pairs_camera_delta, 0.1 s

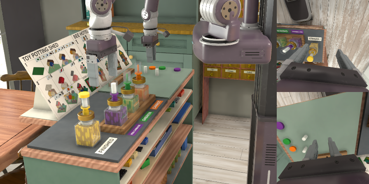R 65 -165 1938, 5 94 34, -36 34 -87, 36. L -106 -46 1192, 4 93 36, -48 33 -81, 94. Base. Camera 1534, -4 -93 -36

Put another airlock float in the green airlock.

R: position x=+15 y=+2 z=+54 rotation rx=+0.6 ry=+0.0 rz=-0.1 | L: position x=+0 y=+0 z=+0 | base forward=+0 left=+0 turn_left=+0.0
